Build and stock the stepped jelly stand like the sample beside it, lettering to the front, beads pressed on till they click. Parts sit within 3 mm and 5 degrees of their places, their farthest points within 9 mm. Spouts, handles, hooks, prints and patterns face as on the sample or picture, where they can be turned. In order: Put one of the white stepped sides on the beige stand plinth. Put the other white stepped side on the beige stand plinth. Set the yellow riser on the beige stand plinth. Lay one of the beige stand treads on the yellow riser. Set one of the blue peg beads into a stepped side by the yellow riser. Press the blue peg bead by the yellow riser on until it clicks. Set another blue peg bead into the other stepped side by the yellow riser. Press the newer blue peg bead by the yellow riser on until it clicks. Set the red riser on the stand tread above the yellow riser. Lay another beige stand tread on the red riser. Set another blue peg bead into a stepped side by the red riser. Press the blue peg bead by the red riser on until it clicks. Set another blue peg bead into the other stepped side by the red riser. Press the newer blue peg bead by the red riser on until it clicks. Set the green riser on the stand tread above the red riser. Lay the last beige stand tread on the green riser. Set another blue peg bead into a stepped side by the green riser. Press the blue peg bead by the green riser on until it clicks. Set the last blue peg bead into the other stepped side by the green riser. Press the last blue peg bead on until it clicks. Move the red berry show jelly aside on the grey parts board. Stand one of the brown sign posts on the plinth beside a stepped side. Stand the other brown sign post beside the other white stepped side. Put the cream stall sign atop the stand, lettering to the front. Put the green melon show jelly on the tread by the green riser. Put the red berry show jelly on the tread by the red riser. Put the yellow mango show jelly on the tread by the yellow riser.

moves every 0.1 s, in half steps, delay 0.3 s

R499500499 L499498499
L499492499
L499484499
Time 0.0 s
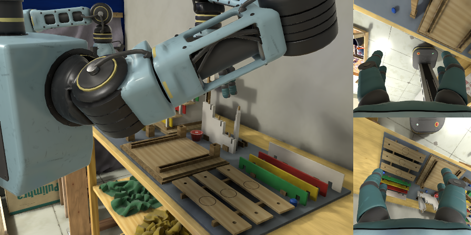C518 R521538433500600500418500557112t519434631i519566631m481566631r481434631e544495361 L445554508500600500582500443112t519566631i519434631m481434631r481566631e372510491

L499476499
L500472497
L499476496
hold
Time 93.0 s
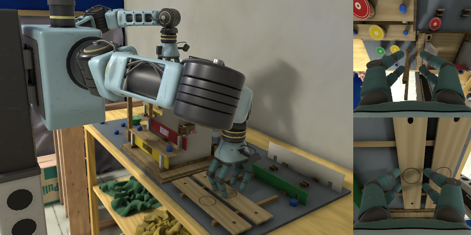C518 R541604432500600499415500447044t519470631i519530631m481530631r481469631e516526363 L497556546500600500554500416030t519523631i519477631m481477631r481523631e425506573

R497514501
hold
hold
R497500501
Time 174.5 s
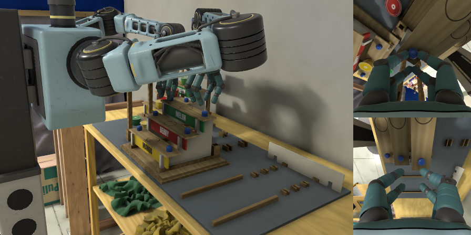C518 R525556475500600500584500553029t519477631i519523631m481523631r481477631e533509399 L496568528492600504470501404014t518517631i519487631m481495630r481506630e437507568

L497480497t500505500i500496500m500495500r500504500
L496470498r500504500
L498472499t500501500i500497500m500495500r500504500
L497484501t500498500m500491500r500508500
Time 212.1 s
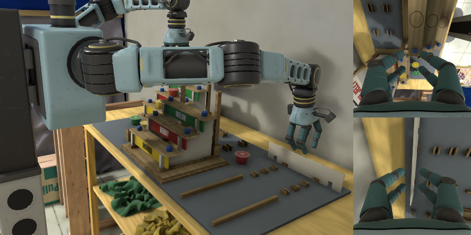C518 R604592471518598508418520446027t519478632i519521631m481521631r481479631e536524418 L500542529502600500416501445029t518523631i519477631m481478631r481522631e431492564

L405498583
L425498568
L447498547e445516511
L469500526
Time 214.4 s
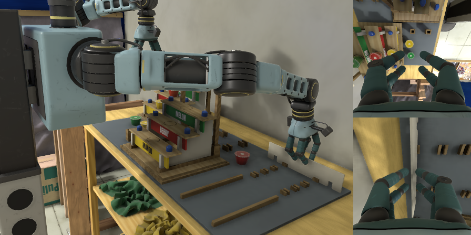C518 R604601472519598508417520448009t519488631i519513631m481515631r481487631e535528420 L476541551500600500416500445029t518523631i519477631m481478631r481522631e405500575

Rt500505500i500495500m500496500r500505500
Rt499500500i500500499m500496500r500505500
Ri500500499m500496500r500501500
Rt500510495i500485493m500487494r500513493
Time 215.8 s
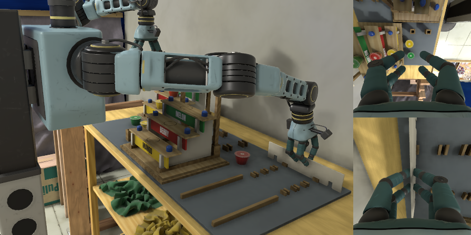C518 R604601471519598508417520448000t519494630i519508630m481508630r481494630e535528420 L476541551500600500416500445029t518523631i519477631m481478631r481522631e405500575

R438404528487430501500
R429416533486424503500
R427428534485422504500
R429438535486420503500e496466505
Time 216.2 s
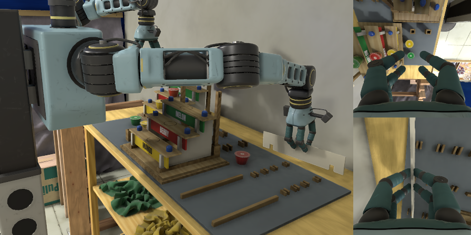C518 R599587474518598508432518429000t519494630i519508630m481508630r481494630e536520416 L476541551500600500416500445029t518523631i519477631m481478631r481522631e405500575

R431444534486420503500e494468508
R431446534488420503500e494470513
R432450532488420503500
R435452531489422504500
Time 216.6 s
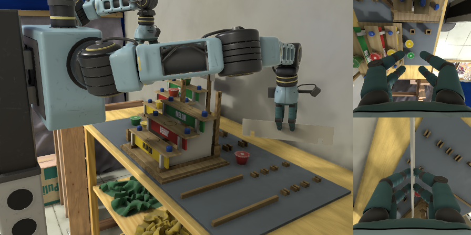C518 R588575480514599507471511405000t519494630i519508630m481508630r481494630e535513414 L476541551500600500416500445029t518523631i519477631m481478631r481522631e405500575

R437454530489422504500
R439454530491422505500
R439452530491420505500
R439454530493420506500
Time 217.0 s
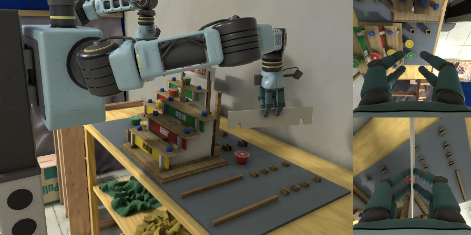C518 R576566486509599505517503402000t519494630i519508630m481508630r481494630e534509416 L476541551500600500416500445029t518523631i519477631m481478631r481522631e405500575

R438454528493422506500
R437454530494422504500
R437454530496422505500
R437452530498422506500
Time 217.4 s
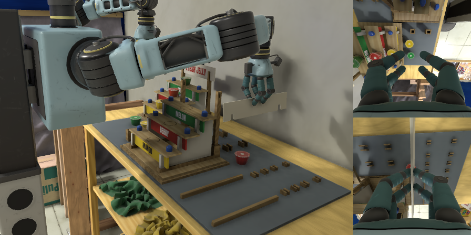C518 R566558491505600503560500420000t519494630i519508630m481508630r481494630e533507419 L476541551500600500416500445029t518523631i519477631m481478631r481522631e405500575

R437452530497422507500
R435450531497420507500
R434450533498420506500e483478539
R429448535499422506500
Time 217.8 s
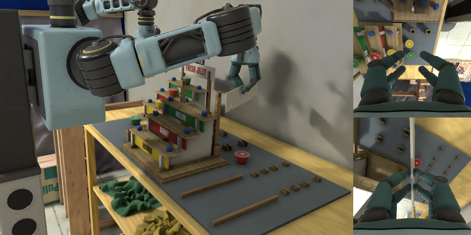C518 R555550497501600502590500456000t519494630i519508630m481508630r481494630e531504424 L476541551500600500416500445029t518523631i519477631m481478631r481522631e405500575

R423446537501422507500
R415448540501424509500t501524485i499465475m499467475
R412454543501426507500
R418476539501438507500
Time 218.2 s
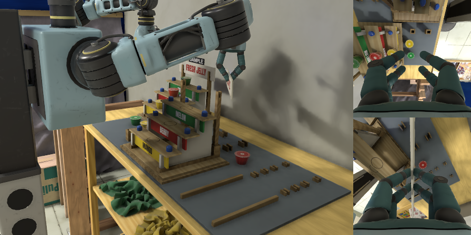C518 R544542503497600500600503502000t519494630i519508630m481508630r481494630e529500430 L476541551500600500416500445029t518523631i519477631m481478631r481522631e405500575

R429498533502450505500
R454520521502466505500
R476532509501478503500
R491526501
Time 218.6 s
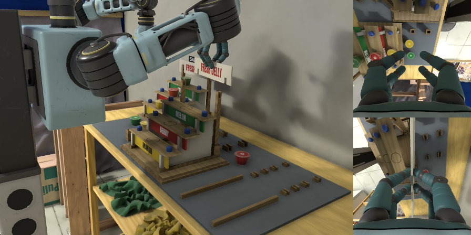C518 R530535510493600498590507542000t519494630i519508630m481508630r481494630e525499437 L476541551500600500416500445029t518523631i519477631m481478631r481522631e405500575

hold
hold
hold
hold
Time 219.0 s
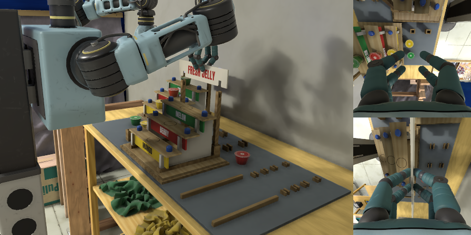C518 R525540512492600498584508554000t519494630i519508630m481508630r481494630e526501439 L476541551500600500416500445029t518523631i519477631m481478631r481522631e405500575

R499500497
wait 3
Rt500523486m499467475
hold
R500498496
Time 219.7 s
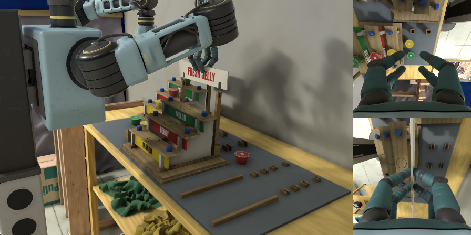C518 R525540512492600498584508553000t519494630i519508630m481508630r481494630e526501438 L476541551500600500416500445029t518523631i519477631m481478631r481522631e405500575

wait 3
R495504496502500501500
R494510498504500502500
R494514498
R497512497
R498514495
R500518496
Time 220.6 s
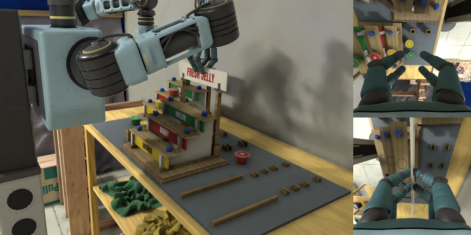C518 R525541512491600499584508554000t519494630i519508630m481508630r481494630e526502437 L476541551500600500416500445029t518523631i519477631m481478631r481522631e405500575

R499526497
R499532497
R499534497
R499534497
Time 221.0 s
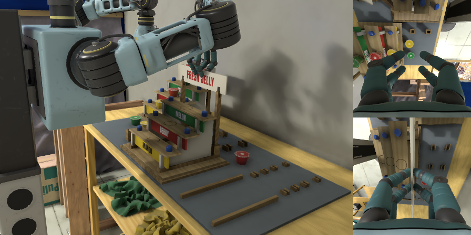C518 R525545512491600499584508554000t519494630i519508630m481508630r481494630e527503437 L476541551500600500416500445029t518523631i519477631m481478631r481522631e405500575

R499530497
R500524496
R500514496
hold
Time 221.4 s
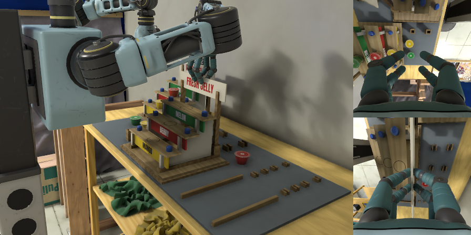C518 R525551512491600499584508554000t519494630i519508630m481508630r481494630e528506436 L476541551500600500416500445029t518523631i519477631m481478631r481522631e405500575

hold
hold
R499502497t500518490i499473483m499473482r499527482 L497512503500496500500t500506500i500494500m500493500r500507500
R499500497t500506497i500490495m500490495r500510495 L493530510500492500500t500515500i500485500m500484500r500516500
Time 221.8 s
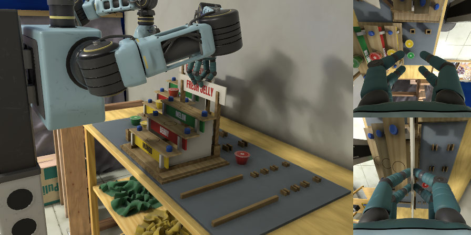C518 R525552512491600499584507554000t519494630i519508630m481508630r481494630e529507436 L476541551500600500416500445029t518523631i519477631m481478631r481522631e405500575

R499498497t500499500i500501500m500501500r500499500 L485560524500482500500
R499496497t500497500i500503500m500503500r500497500 L478586536500472500500t500510500i500489500
R499488497t500495500i500505500m500505500r500495500 L471606546500460500500r500505500
R499478497t500489500i500510500m500510500r500489500 L467618551500452500500
R501458494i500508500e493478501 L466622553502444501500e456548507
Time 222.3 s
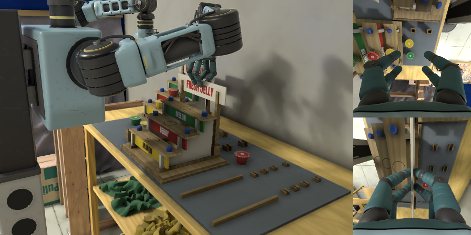C518 R525552512491600499584508554000t519493631i519509631m481510630r481493631e529507436 L474548554500600500420500440054t518535631i519466631m481465631r481535631e401504576

R504446485t500493500i500505500m500505500r500493500e493472495 L466624555503442499500e459544504
R518448464t500498500 L466626553503442499500
R531462439501500498500 L467626551501444498500
R546478413 L471622546500450500500
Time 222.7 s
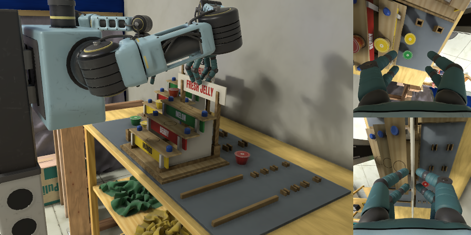C518 R525547512491600499584508554018t519483631i519518631m481518631r481484631e528504436 L469568563499600499441499420059t518538631i519462631m481462631r481538631e394513578

R557490394500500496500 L474612541502458501500
R560500384500500496500 L482590527502472501500
R562508381499500493500 L488564517503484499500
R560512380 L495534507
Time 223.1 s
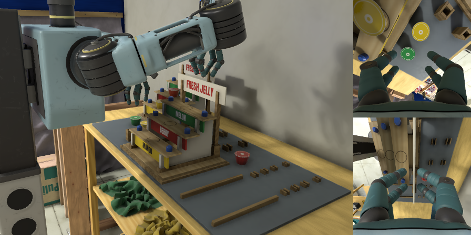C518 R530541502492600500584506554020t519482631i519518631m481519631r481482631e531502424 L464590572500600499469499405059t518538631i519462631m481462631r481538631e389520578

R562516381498500495500e499518397 L497514501
R559524382500500496500e493522399
R560534386501500494500e488524406
R552548400
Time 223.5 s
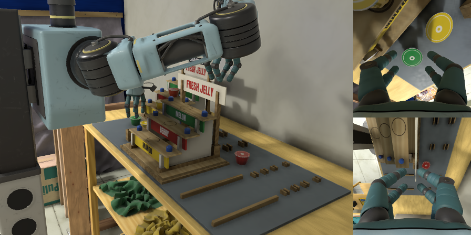C518 R541542482496600500584503554020t519482631i519518631m481519631r481482631e533506406 L462601575500600500479500402059t518538631i519462631m481462631r481538631e389522579

R542558418498500495500
R526556446
R513546471
R505528489
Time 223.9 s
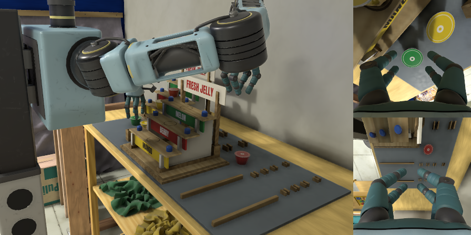C518 R551549464499600501584501554020t519482631i519518631m481519631r481482631e530511390 L462601575500600500479500402059t518538631i519462631m481462631r481538631e389523578

R499512497
hold
hold
hold
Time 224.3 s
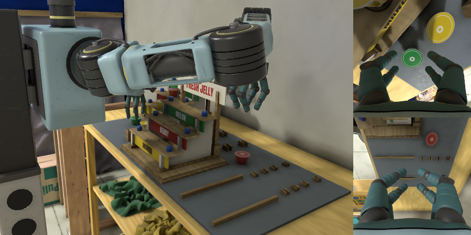C518 R554556459500600500584500554020t519482631i519518631m481519631r481482631e530513387 L462601575500600500479500402059t518538631i519462631m481462631r481538631e389523579

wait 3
R498498499
hold
hold
L498512499t500495500i500505500m500505500r500495500
R498500499 L498524499
L498534499t500495500m500505500r500495500
L496534498t500495500i500505500m500505500r500495500
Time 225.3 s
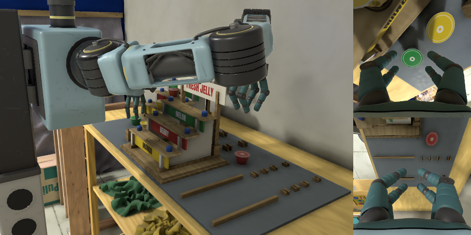C518 R554556459500600500584500554020t519482631i519518631m481519631r481482631e530513387 L462601575500600500478500402059t518538631i519462631m481462631r481538631e389523579

L498524499t500495500i500505500m500505500r500495500
Lt500495500i500505500m500505500r500495500
Lt500495500i500505500m500505500r500495500
L499500497t500495500i500506500m500505500r500495500
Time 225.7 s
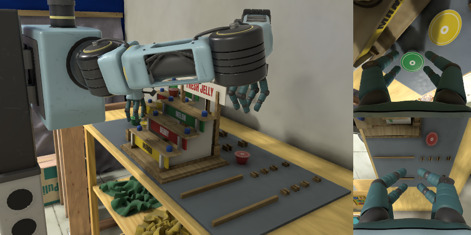C518 R554556459500600500584500554020t519482631i519518631m481519631r481482631e530513387 L462606575500600500479500402048t518531631i519468631m481468631r481532631e391524579

Lt500495500i500506500m500505500r500495500
Lt500495500i500506500m500505500r500495500
Lt500495500i500506500m500505500r500495500
L498498499t500495500i500506500m500505500r500495500
